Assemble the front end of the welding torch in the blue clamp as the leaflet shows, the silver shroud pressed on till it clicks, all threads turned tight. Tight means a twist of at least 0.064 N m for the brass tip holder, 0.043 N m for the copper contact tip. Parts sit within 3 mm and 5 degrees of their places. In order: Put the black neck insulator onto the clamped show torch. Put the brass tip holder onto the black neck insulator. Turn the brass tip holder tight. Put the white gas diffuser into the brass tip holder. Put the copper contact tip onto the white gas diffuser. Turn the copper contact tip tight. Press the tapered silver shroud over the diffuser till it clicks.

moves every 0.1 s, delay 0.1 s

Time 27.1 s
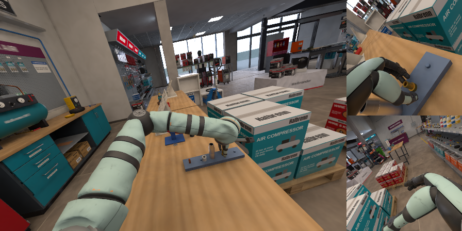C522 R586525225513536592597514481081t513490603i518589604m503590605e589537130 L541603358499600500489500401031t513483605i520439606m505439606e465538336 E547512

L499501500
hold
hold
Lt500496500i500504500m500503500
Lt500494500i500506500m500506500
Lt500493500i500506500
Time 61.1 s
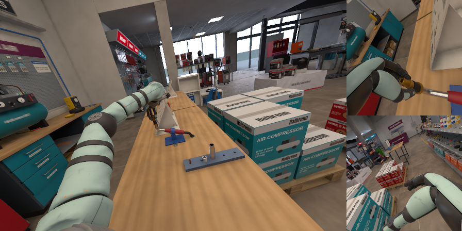C521 R587526225513536592597514481081t513490603i518589604m503590605e589538130 L459565410500600499570500429011t513471603i520445605m505447604e434533332 E547512

L500498498500541500500t502482492i498512496m500508496
L499498498500548499500t501490496i499509497m500505498
L500498498500550499500t501489496i499510497m500506498
L501497498500550499500t502486495i498512497m500507498
L501497498500550499500t502484494i498513496m500508497
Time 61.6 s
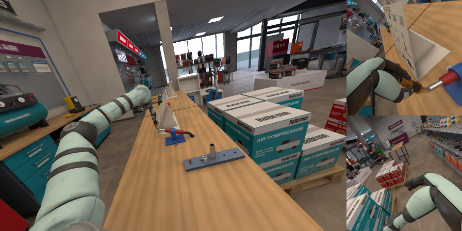C521 R587526225513536592597514481081t513490603i518589604m503590605e590538130 L459566410500600499486499401009t512469603i520446605m505448604e418535325 E547512

L501498498500550499500
L502498498500549499500i498512496
L502497497500549499500t504485494i498511496
L502497497501545499500t504486494e530502517
L502497497501527499500
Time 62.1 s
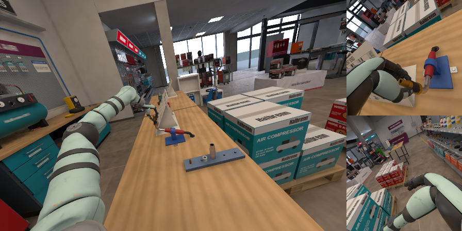C522 R587526225513536592597514481081t513490603i518589604m503590605e590538130 L459565410500600500418500443009t511470603i520447605m505448604e423536328 E547512

L503497496500509500500t505487495i499509498m500506498
Lt505485494i499508497
hold
Lt504489496i499506498m500505498
L502497496500499500500t501497499i499502500m500501499
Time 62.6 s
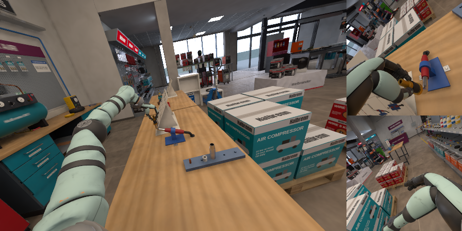C522 R587525224513536592597514481081t513490603i518589604m503590605e590538130 L459565410500600500414500449009t511470603i520448605m505448604e426536329 E547512

L502497496499493500500t500501500i500499500m500499500
L502497496499473500500t500501500i500499500m500499500
L501498496499455500500t501502500i500498500m500498500
L500498496500448499500t501502500i500497500m500498500
L501498498501446499500
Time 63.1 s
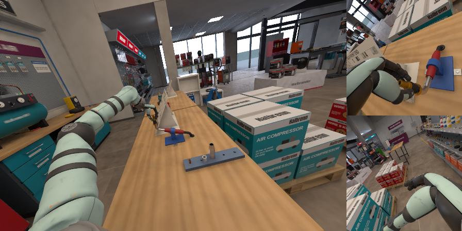C521 R587525225513536592597514481081t513490603i518589604m503590605e589538130 L459565409500600499455499411016t511473603i520445605m505443605e416535325 E547512

L501498499500445500500
L500498499500445500500m500502499
L501498499501445500500
L501498499500445501500m500502499e540492516
L500498499500445501500
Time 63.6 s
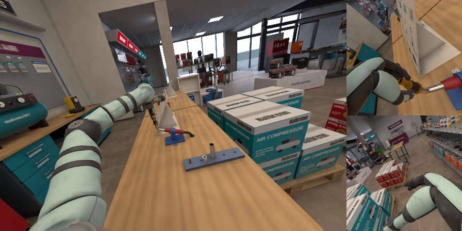C522 R587525225513536592597514481081t513490603i518589604m503590605e589537130 L459565410502600499562498421018t511474603i520443605m505444604e427533329 E547512

L500496499501450501500
L500497498501470502500
Lt500501500
L499497498500498501500
hold
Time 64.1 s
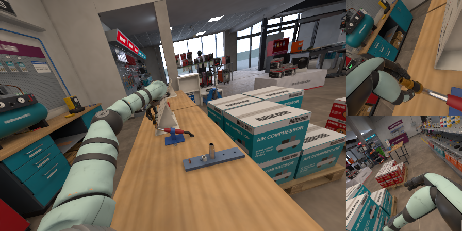C522 R587525225513536592597514481081t513490603i518589604m503590605e589538130 L459565410500600500586500449018t511475603i520443605m505445604e440532333 E547512

hold
Lt502500501i500502500m500500501
Lt502498501i500504500m500502501
Li500499500m500502501
Lt501497501m500503501
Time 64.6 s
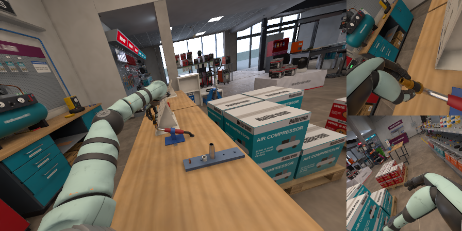C522 R587525225513536592597514481081t513490603i518589604m503590605e589538130 L459565410500600500586500449015t513473605i520443605m505447605e440532333 E547512

Lt501498500i499502500m500499500
Lt501491497i499507499m500503498
Lt502484493i498511497m500507496
Lt502482492i498512496m499509496
L499498498500505500500t502485494m499507498
L499499498500525499500t501489496i499509498m500505499
L499499498500545499500
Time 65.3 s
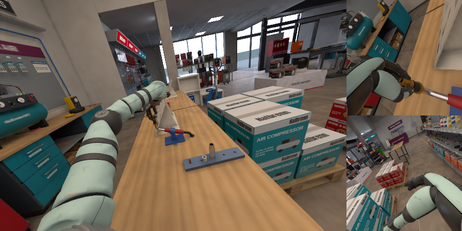C522 R587525225513536592597514481081t513490603i518589604m503590605e589538130 L459565409500600499576500435009t513469603i520445605m505450604e434532332 E547512

L499498498500553499500t501488495i499510497
L500499499500554499500t502486495i498512497m500506498
L501499499500554500500i498512496m500507497
L502498498500555499500
L502499498500555499500t502487495m500506497
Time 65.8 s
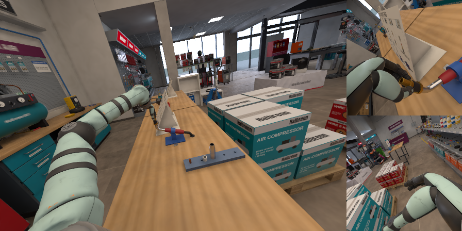C522 R587525225513536592597514481081t513490603i518589604m503590605e590538130 L459565410499600499474499403009t512469603i520445605m505449604e417535325 E547512

L502499498500555499500t502488496i499511497
L502498497500555499500t503489496i499510497m500505498
L503498497500549499500m500506498e532502518
L503498496501529499500
L503497496501510499500
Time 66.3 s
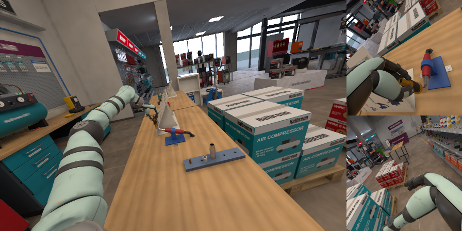C522 R587526225513536592597514481081t513490603i518589604m503590605e590538129 L458565410500600500415500448009t514470603i520446605m505450604e425536329 E547512

L503497495
hold
Lt500492497i499506498m500502499
Lt500498500i500502500m500501500
L503498495499494500500t500501500i500499500m500499500
L503498495499475500500t500501500i500499500m501498500
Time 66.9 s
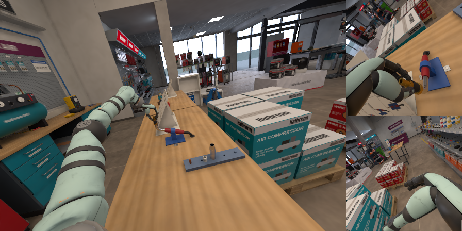C522 R587526225513536592597514481081t513490603i518589604m503590605e590538129 L459565410500600500416500446011t513471604i521446605m504449604e424536329 E547512

L502498495499457500500t500502500i500498500m501498500
L501498496500450500500t501502500i500497500m500498500
L502499498500448500500i500498500
L502499499501448500500
L500499499501448500500m500503499
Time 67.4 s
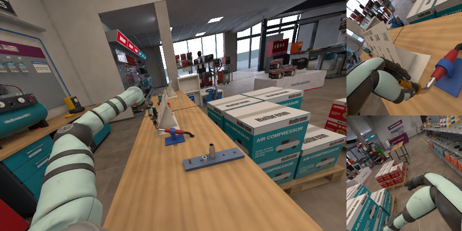C521 R587526225513536592597514481081t513490603i518589604m503590605e589538130 L459565410500600499491499400018t514474604i520443605m504444605e417535325 E547512

L500498499500448500500
L500498499500447500500m500503499e536493516
L501498499501447501500
L501497499501453501500
L501497498500472501500m500499500
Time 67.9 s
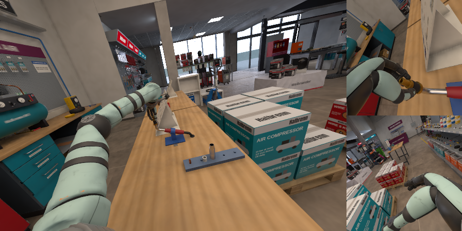C521 R587526225513536592597514481081t513490603i518589604m503590605e589538130 L459565410501600500576499435016t514474604i521443605m504447604e434532332 E547512

L500497498500490501500t500501500
hold
hold
hold
L500499499t499501500i499501500m501498501
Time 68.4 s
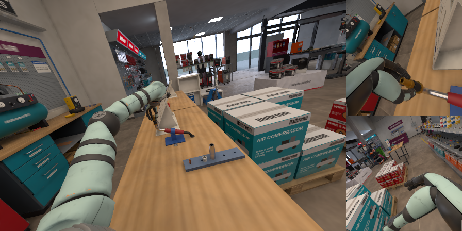C521 R587526225513536592597514481081t513490603i518589604m503590605e589538130 L459565410501600500581499442018t514475604i521443605m504446604e437532333 E547512

Lt499497501i499505500m501502501
hold
Li500500499m500504501
Lt500498499i500503499m500500499
Lt501493497i499505498m500502498
Lt501492497i499506499m500503498
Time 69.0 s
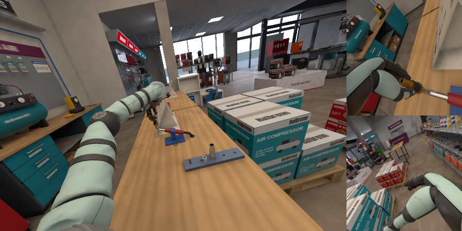C521 R587526225513536592597514481081t513490603i518589604m503590605e589538130 L459565410501600500581499442013t513472604i520444605m505447605e437532333 E547512

L500498498500513500500t501489496i499508498m500505498
L500498498500535500500t501486494i499510497m500507497
L499498498500548500500t501485494i499511497m500507497
L499498498500552500500t501485494i498512497m500509497
L501498499500553499500t499484494i498513496
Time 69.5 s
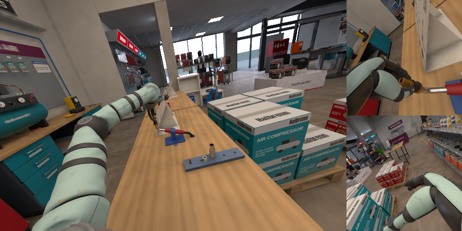C521 R587526225513536592597514481081t513490603i518589604m503590605e590538130 L459566410500600499539499408009t516469603i521445605m505448604e422534328 E547512

L502498499500552499500t498483493i498515495m500508497
L503498498501552499500t496486494i498514495m500504498
L504498498500553499500t496485494i498514496m501503499
L504498498500553500500t495488495i498513496m501501500
L505497497500552500500t495489496i499513497m501498501
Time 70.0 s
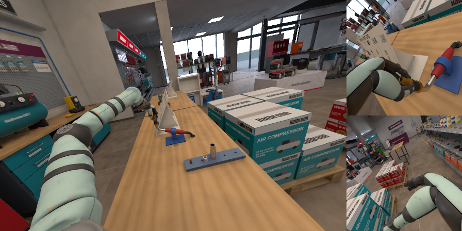C522 R587526225513536592597514481081t513490603i518589604m503590605e590538130 L458566410500600500437499423005t515468603i520443606m504455602e419536326 E547512

L506497496500539499500t496491497i499513497m501496502e531502517
L506496495501519499500t498493498i498512497m501493503
L506496494t502497499i498508498m501493503
Lt503502501i499504499m501491504
Lt502503501m501491503
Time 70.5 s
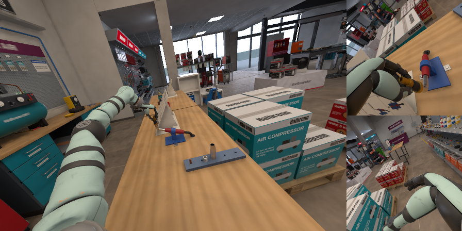C522 R587525224513536592597514481081t513490603i518589604m503590605e590538129 L458566410501600501414501449004t511468603i521444606m504458601e426536329 E547512

Lt500501500i500503499m500496501
L506496494t499498499i500501500m500500499
Lt499499499i500499500m500499500
L505496494499500500500t499500500i500498500m500497501
Lt499501500i500498500m500496501
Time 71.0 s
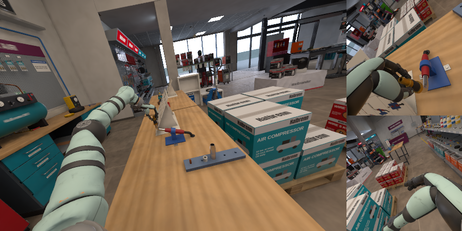C522 R587525224513536592597514481081t513490603i518589604m503590605e590538129 L458566410501600501414501449007t511470603i521443606m504458601e426536329 E547512

Lt499503500i500497500m500495501
Lt501506501i499497500m500487503
Lt501507501i499499499m501483504
Lt502506501i499502500m502480505
Li500503499m503481504
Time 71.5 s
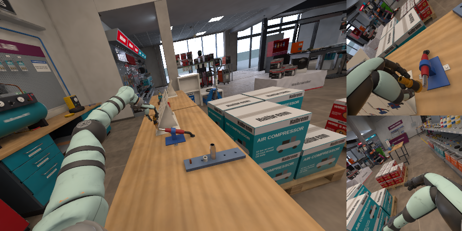C522 R587525224513536592597514481081t513490603i518589604m503590605e590538129 L458566410501600500414501449018t512476604i520440606m504451602e426536329 E547512

Li500502500m504485503
Lm501501501
L498497499500496500500m499507500
L498493500500490500500
L499493499499477500500m499504499
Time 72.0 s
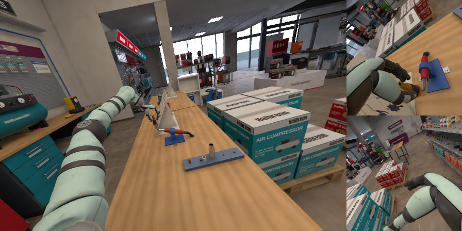C521 R587526225513536592597514481081t513490603i518589604m503590605e589538130 L459564410500600500418500443024t513479605i520442606m506441606e424536329 E547512

L500495498499463500500
L500497497500456500500
L500498497501453500500
L500498498501452500500
L501498499500453500500
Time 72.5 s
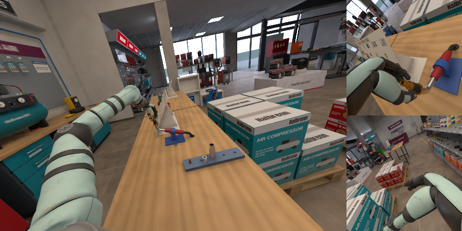C521 R587526225513536592597514481081t513490603i518589604m503590605e589538130 L459564410500600499476499403024t513479605i520442606m505442605e416535325 E547512

L501498499500453500500
L500498499500452501500e529493513
L500498499500452501500
L500497498500453501500
L500498498499465501500
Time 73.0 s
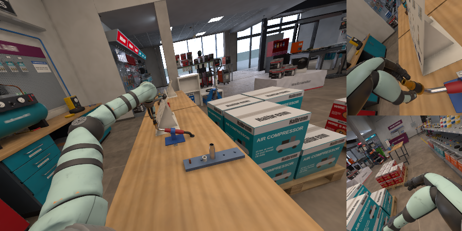C521 R587526225513536592597514481081t513490603i518589604m503590605e589538130 L459563410501600500568499427024t513479605i520442606m505442605e431532331 E547512

L500498498499484501500
hold
L499498498500500501500
Li500502500
Lt500495500i500506500m500505500
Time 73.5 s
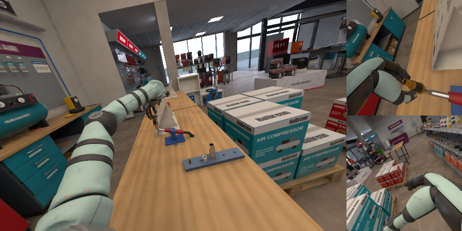C521 R587526225513536592597514481081t513490603i518589604m503590605e589538130 L459563409500600500578500437024t513479605i520442606m505442605e436531332 E547512

hold
Lt500495500i500506500m500505500
Lt500495500i500501499m500505500
Lt500495500m500505500
Lt500496499i499506499m500502499
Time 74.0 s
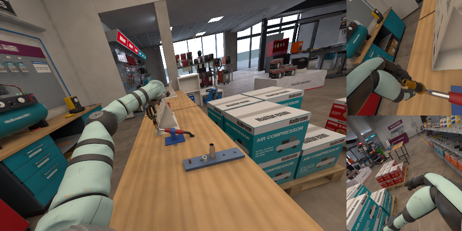C521 R587526225513536592597514481081t513490603i518589604m503590605e589538130 L459563410500600500578500437012t513472605i520446606m505449605e436531332 E547512

Lt501493497i499509498m500503498
Lt501492497i499510498m500504498
Lt501493498
Lt501492498i498509498m500504499
L501501498t501491497
L501505498500502500500t501489496i498511497m500505498
L501508498500506500500t501488496
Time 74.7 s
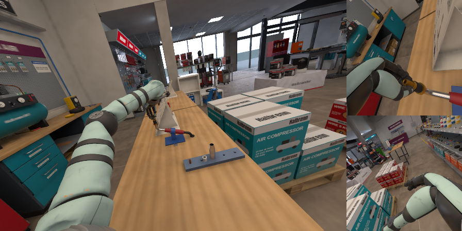C521 R587526225513536592597514481081t513490603i518589604m503590605e589538130 L459563410500600500577500437004t513468603i521449606m505452605e435532332 E547512

L501511499499512499500t501488495i497512496m499506497
L501513500499525499500t501489496i497512496m499505498
L500513500498540500500t501492497i497512497m500501500
L500513501498549500500t500494498i498512497
L501513501497552500500m500499501
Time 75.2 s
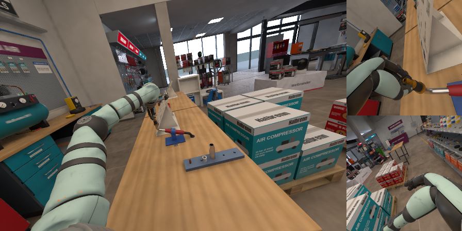C521 R587526225513536592597514481081t513490603i518589604m503590605e590538132 L459564411500600502532502405001t513465603i520446606m505456603e423534329 E547512

L502513501497547500500t500496499i499512497m500499501
L503513501498539500500t500497499i500512497m500498501
L503512500498534500500t501497499i500511497
L502510499498533500500t501498499i498511497
L502510500499533500500m501495504
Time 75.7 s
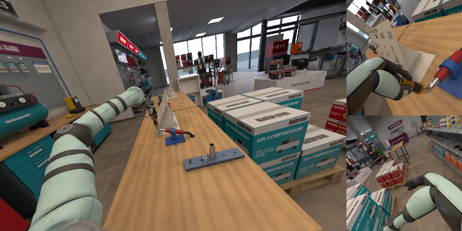C521 R587526225513536592597514481081t513490603i518589604m503590605e590538131 L459565411501600501460501408001t513466603i522446607m504459600e416535326 E547512

L502509500499532501500
L503509500499532501500t500496499
L503508499499533501500t500494498i497511497
L503506498500533501500t500492498i497511497m501492506
L503504498500532501500t500491497
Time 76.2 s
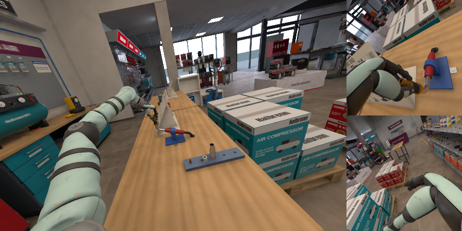C521 R587526225513536592597514481081t513490603i518589604m503590605e590538131 L459565411501600500419501442001t514469604i521447607m504464597e426537330 E547512

L503505498500524501500t499490497i498512497m501491507
L504505497500512501500t498491497m501490507
Lt497492498i498511497
Lt497494498i497509497m501488508
Lt497499500i498506498m501488507
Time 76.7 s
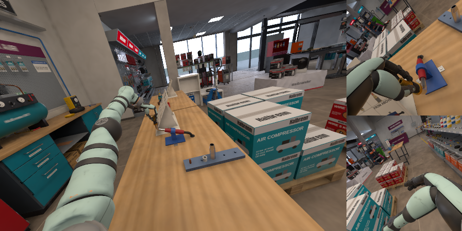C522 R587525225513536592597514481081t513490603i518589604m503590605e590538130 L459565410501600499406501465000t516469604i522448607m504466596e437538334 E547512

L503503497t499499500i499503500m500494505
L503500497t501499500i501500500m500499500
L503496496500497501500t501500500i500499500
L503492496501490501500t501501499i500499499m500497501
L502491496501480501500t500501499i500498499m500496502e466497487
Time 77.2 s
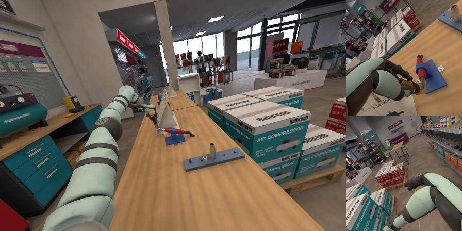C522 R587525224513536592597514481081t513490603i518589604m503590605e590538129 L458565410500600499409499459003t516472605i522447607m504466595e432537332 E547512

L501492495501468500500t500502500i500497500m500495502e461498483
L502494495501461499500t499507500i500492499m501485506
L503495496501460499500t498506500i498495499m501479507
L503497497501460499500t497504500i498498499m502477507
L504499498501460500500t498502500i499501499m502479505
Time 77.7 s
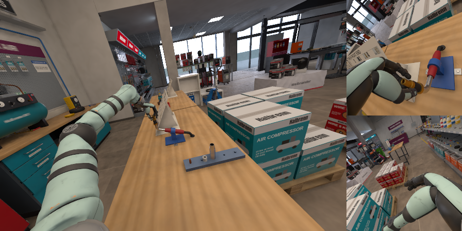C521 R587525225513536592597514481081t513490603i518589604m503590605e590538130 L459563410500600499457499410023t514478604i521440606m505444604e417536325 E547512

L502499499501470500500m501491503
L500498500501487500500t499501500i500501500m500503500
Lm499507499
L499498498m499506499
hold
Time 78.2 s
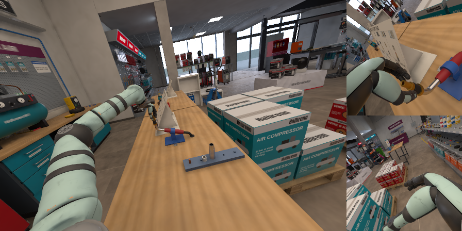C521 R587525225513536592597514481081t513490603i518589604m503590605e589538130 L459563410500600500483500402025t513479604i520442605m506440605e416536325 E547512

Li500501500m500500501
Lt500495500i500505500m500505500
Lt500490500m500510500
Lt500496500i500505500m500506500
Lt500496500i500505500m500505500
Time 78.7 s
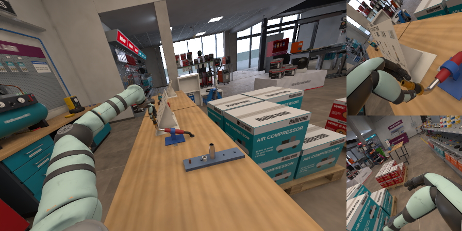C521 R587526225513536592597514481081t513490603i518589604m503590605e589538130 L459563410500600500482500402014t513473604i520446605m505446606e416536325 E547512

Lm500502499
Lt501491497i499504498m500506497
Lt502482493i498508497m499511495
Lt503476489i497511495m499515493
Lm499515493
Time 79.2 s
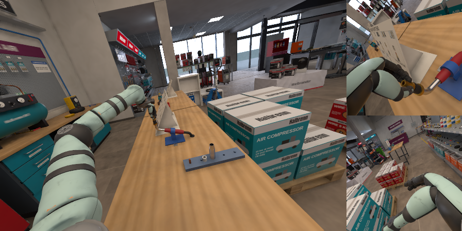C522 R587526225513536592597514481081t513490603i518589604m503590605e589538130 L459563410500600500482500402005t514467603i520451605m505447606e416535325 E547512

Lt502478489i498511495m500516492
L499500498t502479489
L499504498500502500500m499515493
L500507498499506500500t502481490i498510496
L500510498499511500500t502482491m499514493
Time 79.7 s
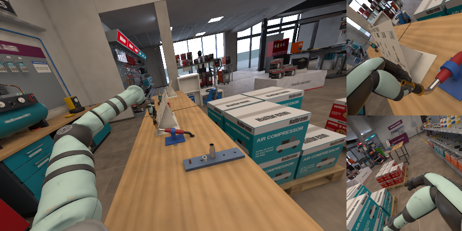C521 R587526225513536592597514481081t513490603i518589604m503590605e589538131 L459564410500600501478501402004t514466602i520450604m504447605e416536325 E547512

L499511499499519500500
L499510500498526501500
L500510500498530501500t501481490i497511496m500516493
L501510499498531501500t500480490i497512496m500516493
L502510499498531502500t500479489i497513496m500516493
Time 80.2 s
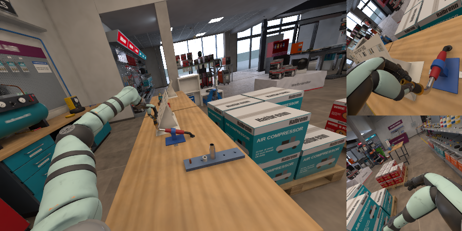C521 R587526225513536592597514481081t513490603i518589604m503590605e590538131 L459564411502600501437502422003t518465602i520449604m504448605e418537327 E547512

L502510498499531502500t499478488i498514495
L503510498499532502500t498479488
L503508498499531503500t496480489i498513495
L503509496499524503500t495481490i498512496m500512493
L503510495499513502500t494482491m500510494
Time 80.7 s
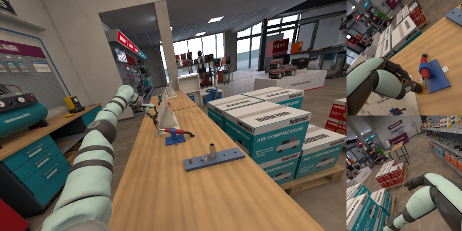C522 R587526225513537592597514481081t513490603i518589604m503590605e590538130 L459564410503600501406503465001t523465602i519450603m503454604e436539334 E547512

L500497497500500500500i499511497
Lm502508495
hold
hold
hold
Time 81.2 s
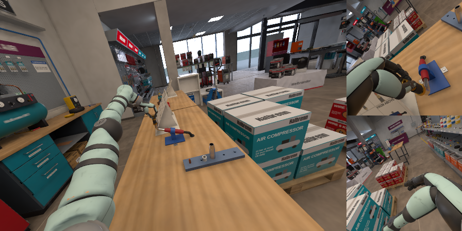C522 R587525225513536592597514481081t513490603i518589604m503590605e589538130 L458563411503600501407503464000t524465602i520451604m504454604e436539334 E547512

hold
L500498497
L500498498
Lt494484493i498509497m500507496
Lt492495498i499502499m500499498
Lt490511502i500492501m501489501
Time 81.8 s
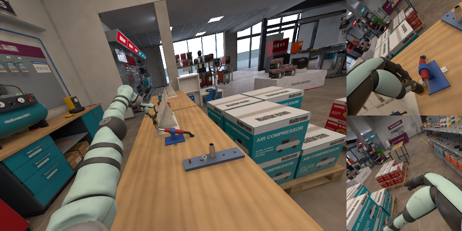C521 R587525225513536592597514481081t513490603i518589604m503590605e589538130 L458564411503600501407503464000t524465602i521451604m504454604e440539336 E547512

Lt489519503i500487502m501485502
Lt490520502i500487501m501485502
Lt495512501i499493501m500492501
Lt498504500m500497500
hold
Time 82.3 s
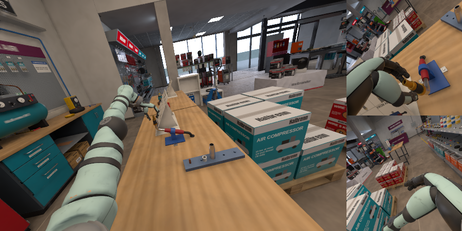C521 R587526225513536592597514481081t513490603i518589604m503590605e589538130 L458564411502600501407503464035t512485605i520437606m505437606e441538335 E547512

Li500501500
hold
L500498498500499500500
L500498498500498501500
L501498497500495501500
L501498496500492502500e474505495
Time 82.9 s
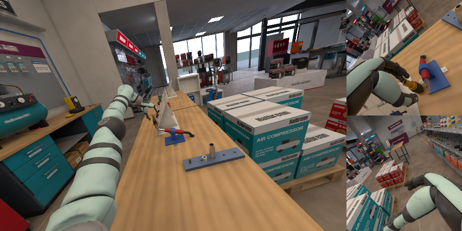C521 R587526225513536592597514481081t513490603i518589604m503590605e589538130 L458563411501600501408502461034t512485605i520437606m505437605e435539334 E547512

L501496496500489502500
L501492497500485500500
L501487497500483499500
L501482497500482499500
L502479496502484499500
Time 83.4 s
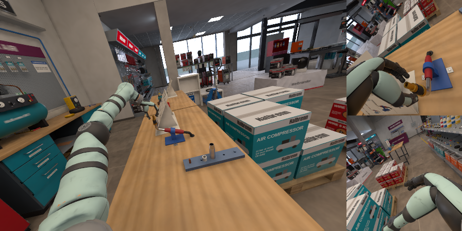C522 R587525225513536592597514481081t513490603i518589604m503590605e589537130 L459559410500600500421500439034t512485605i520437606m505437605e424537330 E547512

L505479493507488499500
L509482488511491499500
L515488482515493498500
L520493477517494497500
L527497470516495495500
